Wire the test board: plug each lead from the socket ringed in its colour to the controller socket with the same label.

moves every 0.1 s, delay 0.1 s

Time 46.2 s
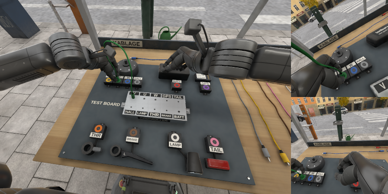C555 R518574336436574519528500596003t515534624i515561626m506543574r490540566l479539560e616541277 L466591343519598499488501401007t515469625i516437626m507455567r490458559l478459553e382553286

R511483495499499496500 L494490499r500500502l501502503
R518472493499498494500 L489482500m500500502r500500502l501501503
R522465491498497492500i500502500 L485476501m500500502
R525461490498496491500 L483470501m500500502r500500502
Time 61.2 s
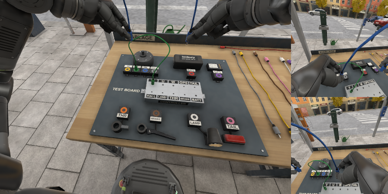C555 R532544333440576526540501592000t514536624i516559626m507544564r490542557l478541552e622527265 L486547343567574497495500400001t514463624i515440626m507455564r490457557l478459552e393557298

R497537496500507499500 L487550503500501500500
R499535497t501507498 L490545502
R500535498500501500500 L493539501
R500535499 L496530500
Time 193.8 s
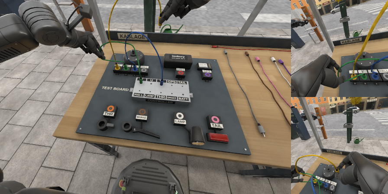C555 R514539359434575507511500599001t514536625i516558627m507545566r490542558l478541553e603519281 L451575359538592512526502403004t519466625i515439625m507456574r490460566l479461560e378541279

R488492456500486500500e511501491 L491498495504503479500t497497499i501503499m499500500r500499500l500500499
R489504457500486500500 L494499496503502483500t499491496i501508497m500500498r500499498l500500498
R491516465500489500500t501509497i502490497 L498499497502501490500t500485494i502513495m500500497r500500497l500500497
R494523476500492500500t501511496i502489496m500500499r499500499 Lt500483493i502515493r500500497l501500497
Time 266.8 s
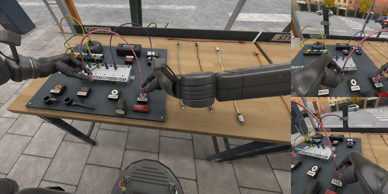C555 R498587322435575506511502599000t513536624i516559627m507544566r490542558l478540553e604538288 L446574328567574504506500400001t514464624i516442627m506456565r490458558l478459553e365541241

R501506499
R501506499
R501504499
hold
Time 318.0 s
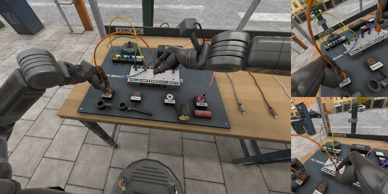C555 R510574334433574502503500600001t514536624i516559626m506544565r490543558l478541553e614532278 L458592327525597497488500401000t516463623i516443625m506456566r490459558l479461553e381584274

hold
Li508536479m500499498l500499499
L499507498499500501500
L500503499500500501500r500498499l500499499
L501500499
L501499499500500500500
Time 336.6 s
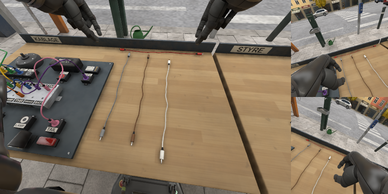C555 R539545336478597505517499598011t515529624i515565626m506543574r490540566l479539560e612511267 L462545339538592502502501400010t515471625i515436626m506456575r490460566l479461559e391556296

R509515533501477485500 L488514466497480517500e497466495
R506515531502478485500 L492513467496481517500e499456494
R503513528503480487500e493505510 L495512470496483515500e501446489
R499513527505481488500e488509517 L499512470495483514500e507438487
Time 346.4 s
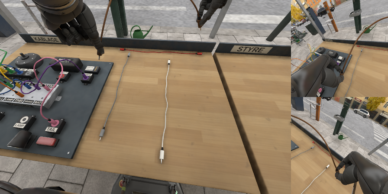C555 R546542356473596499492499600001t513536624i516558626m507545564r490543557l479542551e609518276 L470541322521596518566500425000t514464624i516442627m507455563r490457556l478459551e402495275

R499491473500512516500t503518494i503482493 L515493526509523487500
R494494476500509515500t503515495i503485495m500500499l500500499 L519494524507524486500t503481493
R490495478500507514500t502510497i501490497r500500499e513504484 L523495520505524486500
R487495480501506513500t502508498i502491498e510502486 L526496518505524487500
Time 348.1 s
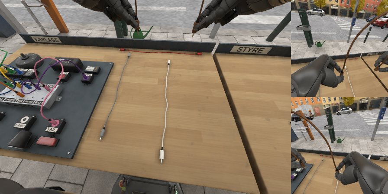C555 R536537336435575513519500598001t514535624i516558626m507545563r490543557l478542551e624522259 L492537342567574497495500400001t514464624i516441627m507455563r490457556l478459551e389522287

hold
hold
B500502500
B499506500
B497512500
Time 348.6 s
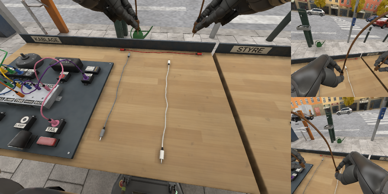C555 R537537337435575512519500598001t514535624i516558626m507545563r490543557l478542551e624523259 L492537342567575497495500400001t514464624i516441627m507455563r490457556l478459551e389522287

B495518500
B494524500
B493530500
B492536500
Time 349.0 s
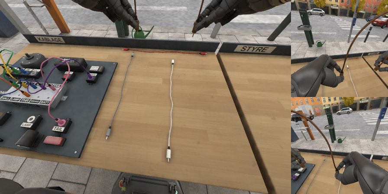C555 R536537336434575512519500598001t514535624i516558626m507545563r490543557l478542551e623522259 L492537342567575497495500400001t514464624i516441627m507455563r490457556l478459551e388522287

B490541500
B489546500
R498499498501500500500 B488550500
L498498498 B487554500
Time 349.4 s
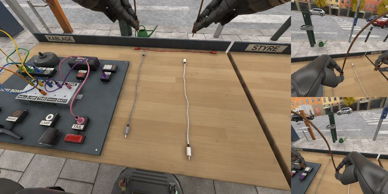C555 R536537337434575512519500598001t514535624i516558626m507545563r490543557l478542551e623522259 L492537342567575497495500400001t514464624i516441627m507455563r490457556l478459551e388522287

B486558500
B485562500
B485565500
B484567500
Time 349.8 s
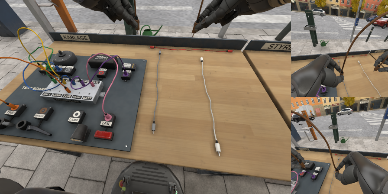C555 R536537336434574513519500598001t514535624i516558626m507545563r490543557l478542551e623523259 L492537342567575497495500400001t514464624i516441627m507455563r490457556l478459551e389522287

B484568500
B483570500
R500498499 B483571500
B483570500
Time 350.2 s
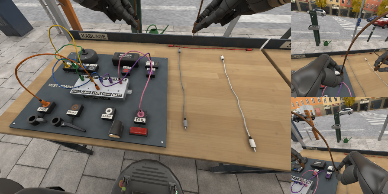C555 R536537337434574513519500598001t514535624i516558626m507545563r490543557l478542551e624523259 L492537342567575497495500400001t514464624i516441627m507455563r490457556l478459551e389522287

B483571500
B484568499
B484568499
Rt502510497i501492498 B485565500
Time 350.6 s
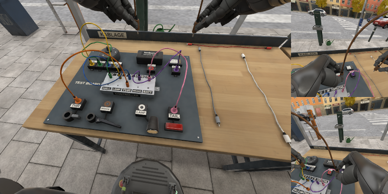C555 R537536337435574513519499598001t514535624i516558626m507545563r490543557l478542551e624523259 L492537342567574497495500400001t514464624i516441627m507455563r490457556l478459551e389522287

B485562501
L501499499 B486559500
B487556500
B488552500
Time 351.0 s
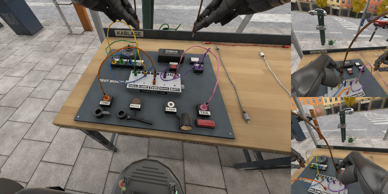C555 R537536337435575513519500598001t514536624i516559626m507545563r490543557l478542551e624523259 L493537342567574497495500400001t514464624i516441627m507455563r490457556l478459551e390522287

B489546500
B490542500
B491537500
B492531500
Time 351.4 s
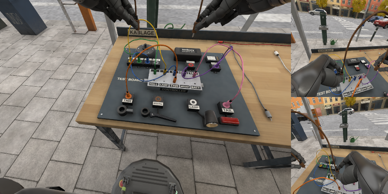C555 R537536337435575513519499598001t514536624i516559626m507545563r490543557l478542551e624523259 L493537342567574497495500400001t514464624i516441627m507455563r490457556l478459551e390522287

B494525500
B496520500
B497514500
B498507500
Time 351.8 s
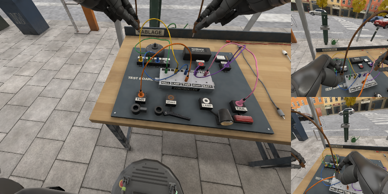C555 R537536337435575513519499598001t514536624i516559626m507545563r490543557l478542551e625523259 L493537342567574497495500400001t514464624i516441627m507455563r490457556l478459551e390522287

hold
hold
hold
hold
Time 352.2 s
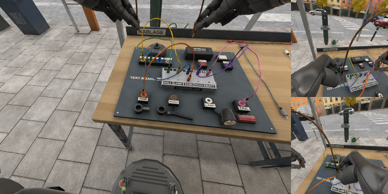C555 R537537337435574513519500598001t514536624i516559626m507545563r490543557l478542551e624523259 L493537342567574497495500400001t514464624i516441627m507455563r490457556l478459551e390522287

hold
hold
hold
R515499501500506500500t501508497 L507509506500503500500
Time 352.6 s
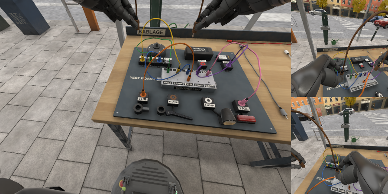C555 R537536337435574513519500598001t514536624i516559626m507545563r490543557l478542551e624523259 L492537342567574497495500400001t514464624i516441627m507455563r490457556l478459551e389522287

R531499503500512500500 L515521515500506500500
R542501505500516500500r500499500 L523532522500509500500t503490497i501510497m500500501r500500501l501500501
R544505506500517500500t501507498i501492497m500499501l501500501 L526536526500510500500r500501501
R538513505500515500500r500499501 L528540529500511500500e524518527
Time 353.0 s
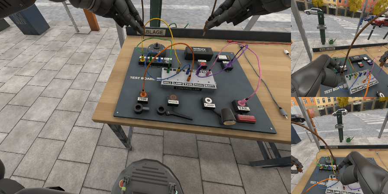C555 R547537339437574522532500595001t514536624i516559626m507545563r490543557l478542551e627524255 L498544347566575491488500401001t514464624i516441627m507455563r490457556l478459551e393525292

R527520503500512500500m500500502l501499501e508510488 L528542529501511499500t501488496i501511497e528520526
R515527501500507500500i501493498e506508491 L525542526501509499500t501487496i502512497r500499499l500500499
R505532499 L519540521501507499500t501486495i502514496m500500499
R501536499t501507498 L513536513501505500500t502485495i503516495
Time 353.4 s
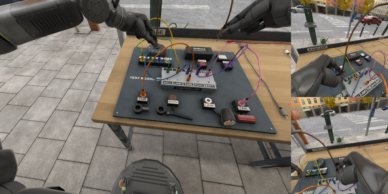C555 R559545341441574532548500588001t514536624i516559626m507545565r490542558l479541553e630529249 L509562359564574481473500404000t515463624i515441627m507455564r490458557l479459552e403534303

R499538499 L507530508500503500500t501487495i502514495
R499537499 L503516503t501489496i502513496
R499537498 Lt500493498i501509497
R499537499 L499499499501500500500t500492498m500501501r500501501l500500501
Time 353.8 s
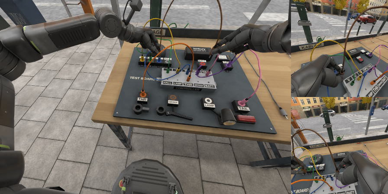C555 R560560341441574533548500588001t514536624i516559626m507545565r490542558l479541553e632535248 L513574363563574478467500405000t515463624i515441627m507455563r490457556l478459551e408541307

R499537499e501511502 Lm500501502
R499536500e501509502 Lr500501502l501500502
R499533499
R500528499
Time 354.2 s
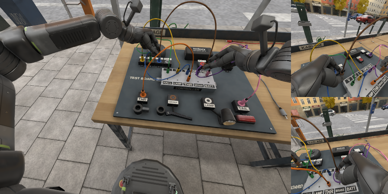C555 R559576341441574533548500588001t514536624i516559626m507545565r490542558l479541553e633540249 L513574363563574478467500405001t515464625i516441627m507456565r490458558l478459552e408541307

R500522498
R498511493t501505499i501491498m500499501r500500501l500500501
R497502488
R497498490
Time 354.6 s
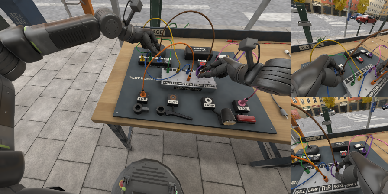C555 R559586340441574532548500588001t514536624i516559626m507545566r490542558l479541553e633544249 L513574363563574478467500405001t515464625i516441627m507456565r490458559l479459553e408541307

Rt502507498
R499499499
hold
hold
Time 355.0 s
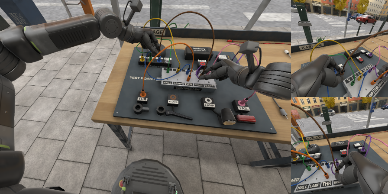C555 R559585338441574533548500588001t514535624i516558626m507544566r490542559l478541553e634544248 L513574363563574478467500405001t515464625i516441627m507456565r490458559l479459553e408541307

hold
R500498500
R501499500
R500501500
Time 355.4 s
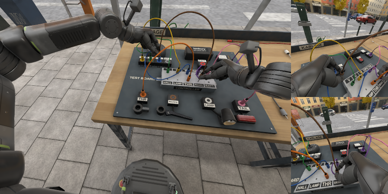C555 R559585338441574532548500588001t514535624i516558626m507544566r490542559l478541553e634544248 L513574363563574478467500405001t515464625i516441627m507456565r490458559l479459553e408541307

R500503499
R499505499
R499506499
R499504499
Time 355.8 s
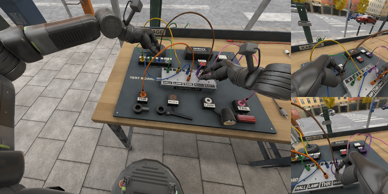C555 R559587338441574533548500588001t514535624i516558626m507544566r490542559l478541553e634544248 L513574363563574478467500405001t515464625i516441627m507456565r490458559l479459553e408541307

hold
Rt501509498i502490497m500500499
Rt501510497i502489496m500501498r500500499l500500499
Rt501512497i502488496r500501498l500501498
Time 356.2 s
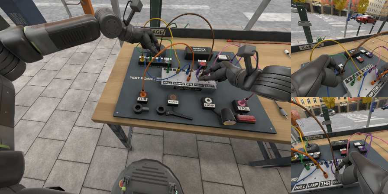C555 R559588338441574533548500588001t515535624i516558626m507544566r490542559l478541553e634545248 L513574363563574478467500405001t515464625i516441627m507456565r490458559l479459553e408541307

R499500499500501499500t502517494i503483493
R499501499500501498500t502522492i503479491m500500499
R498503499500501497500r499500499
R499504499i499479490m500500499
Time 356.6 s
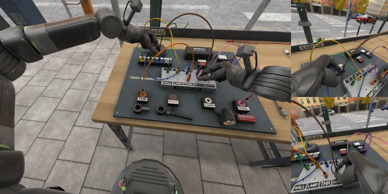C555 R559588338442575533549499587000t515535624i520557626m507545564r490543557l478542552e634545248 L513574363563574478467500405001t515464625i516441627m507456565r490458559l479459553e408541307

R500504499i491483492
R500505500
R500506501
R500505500i500481491m500500499l500500499
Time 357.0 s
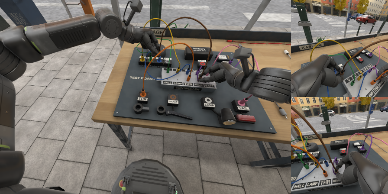C555 R559589338444576534549498587000t510537624i520555626m507545563r489543557l478542551e634545249 L513574363563574478467500405001t515464625i516441627m507456565r490458559l479459553e408541308

hold
hold
Rt503511496i502489496l501500500
Rt503505499i501495499m500500502r500500501l501500501
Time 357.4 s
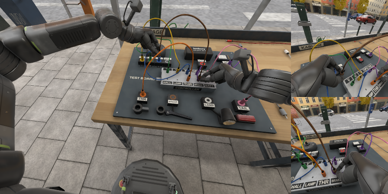C555 R560590338444576533550498587000t513541623i517551624m507545563r489543556l478542551e633546249 L513574363563574478467500405001t515464625i516441627m507456565r490458559l479459553e407541307

Rt502503499i500497499m499499504r500499502l501499503
Ri501496499m499499504r500499503l501499503 L499499499
Rm500499504r500499503l501499503
hold
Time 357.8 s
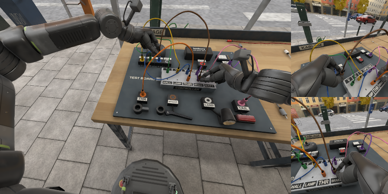C555 R560590338444576534550498587000t513540623i517552625m506544566r490542558l478541553e634546249 L513574363563574478467500405001t515464625i516441627m507456565r490458559l479459553e407541307

Rm500500502r500500502
Rt502499500i500501499m500500503r500500502l500500502
Rt502493501i499507500m500500505r500499504
Rt501491501i498510501m500500505r500499504
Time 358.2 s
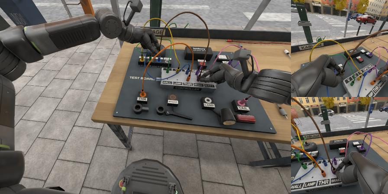C555 R560590338444576534550498587000t513540623i517552625m506543569r490542561l479540555e633546249 L513574363563574478467500405001t515464625i516441627m507456565r490458559l479459553e407541307

Rt501491501i498510501m500500502r500499503l500500502
R498498499500500500500t501493501i499507501m500500502r500500502
R499498499t501498500i500502500l500500502
Rr500500501
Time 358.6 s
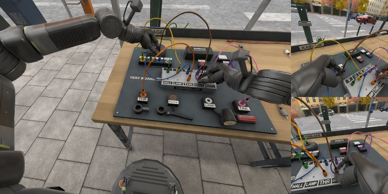C555 R559591337444576533550499587008t515530624i515563625m507543574r490540565l478540558e634546249 L513574363563574478467500405001t515464625i516441627m507456565r490458559l479459553e408541307

R499498500498500497500t500499500i500501500
R498496501494500490500l501499501e492484516
R496493501490500484500
R495492501489499481500
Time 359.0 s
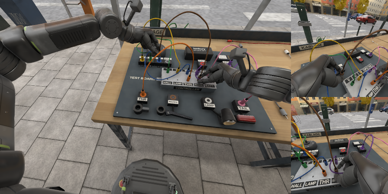C555 R559591338448580530550499587009t515529624i515564625m507543575r490540566l478540559e632544252 L513574363563574478467500405001t515464625i516441627m507456565r490458559l479459553e408541307

R495494501488499480500
R495493502488500480500
R495493501490500483500
R497496500494500490500
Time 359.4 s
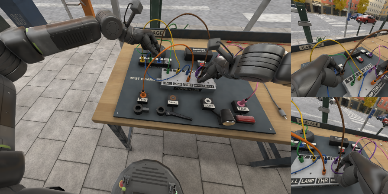C555 R559589338472595516549500587010t515529624i515564626m507543575r490540566l479539559e625534264 L513575363563574478467500405001t515464625i516441627m507456565r490458559l479459553e408541307

R499498499498500497500
hold
hold
R499500500
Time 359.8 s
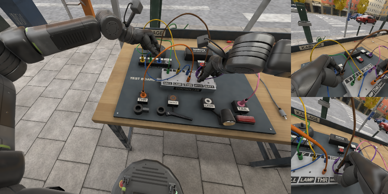C555 R558588338481598511549500587010t515529624i515564626m507543575r490540566l479539559e621531268 L513575363563574478467500405001t515464625i516441627m507456565r490458559l479459553e408541307

R498501500t500503500i500497500
Rt500505500i500495500
Rt500505500i500495500
Rt500505500i501494500
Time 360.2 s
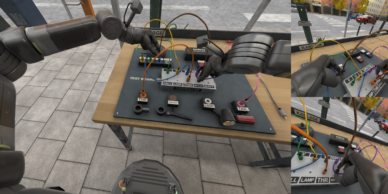C555 R558589339480597511549500587007t515531624i515562626m507543575r490540566l479539559e621531268 L513575363563574478467500405001t515464625i516441627m507456565r490458559l479459553e408541307

Rt500505500i500499500
R500500499t500506500
R500500499501500501500t500507499
R501501499502500503500t500507499e503500495
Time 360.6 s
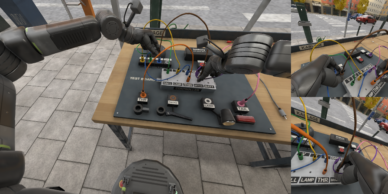C555 R558589339480597511549500587004t515534625i515561626m507543575r490540566l479539559e621531268 L513575363563574478467500405001t515464625i516441627m507456565r490458559l479459553e408541307

R502501498503500505500t500504499i501496499e507502491
R502502498t501512496i502486496m500500498r500500499l500500499
R501503498501500502500t503525490i505474490m500500497r500500497l500500497
R500506497t505537481i508463480m500500497l501500497
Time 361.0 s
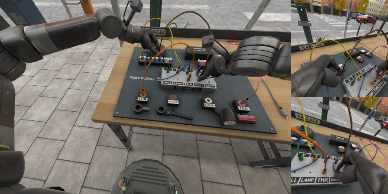C555 R558588338476596514549500587002t515536625i515561626m507544574r490540566l479539559e623531265 L513574363563574478467500405001t515464625i516441627m507456565r490458559l479459553e408541307

R500508497t505538479i508462478m500500497r500500497
R499510497m500500497r500500497l501501498
R499512497m500500497l501500498
R499512497m500500497r500500497l500500498
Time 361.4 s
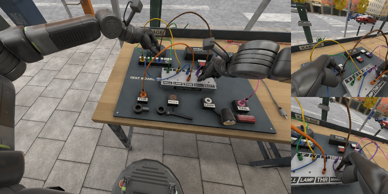C555 R559590338475596515549499587000t516540624i516559626m507544570r490540563l479539556e624533265 L513574363563574478467500405001t515464625i516441627m507456565r490458559l479459553e408541308

Rm500500497r500500497l500500498 L500499500
Rt505529483i507468481m500500497l500500498
Rt507527485i506470482m500500497r500501497l500501498
Rm500500497l500501498
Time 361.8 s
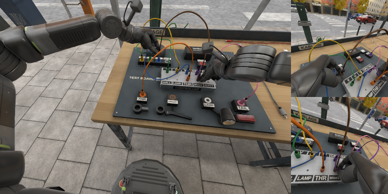C555 R559592337475596514549500587000t512547620i517553623m507544567r490540559l479540553e623534265 L513574363563574478467500405001t515464625i516441627m507456565r490458559l479459553e407541307

Rm500500497
Rm500501498r500501499l500501499
R494501500i506469481
R496500500r500501499
R499499499r500501499
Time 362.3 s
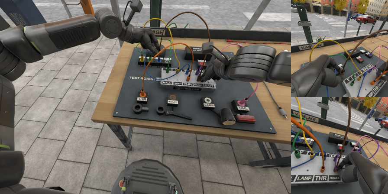C555 R559592337475596514549500587000t510549620i517553624m507545563r490541557l478541551e624534265 L513574363563574478467500405001t515464625i516441627m507456565r490458559l479459553e407541307

R500498499500500500500t508522488i505472484r500501500
Rt506507497i502486494m500499505r500499502l500499501
Rt505488503i499504500m499499509r500498507l501498506
Rt505482504i498511501m499499506r500499505l500498505
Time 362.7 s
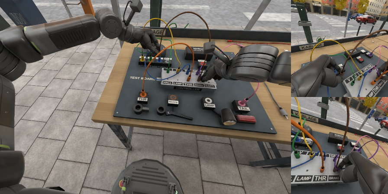C555 R560592337475596514549500587000t510548620i517553624m507545564r490542557l478541551e625534264 L513574363563574478467500405001t515464625i516441627m507456565r490458559l479459553e408541307

Rt505481504i498513502r500499504
Rt501489502i498508502m500500502r500500502l500500502
Rt500497501r500500502
Rm500500502r500500502l501500502
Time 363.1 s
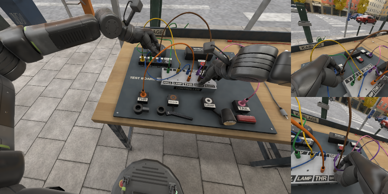C555 R560592337475596514549500587010t516529625i515564625m506544571r490540563l478539556e625534264 L513574363563574478467500405001t515464625i516441627m507456565r490458559l479459553e408541307

R499499500t500501500i500499500m500500502r500500502
R496498501500500499500m500500502r500500502l500500502
R494497502499500497500
R494496502498500497500l500500501
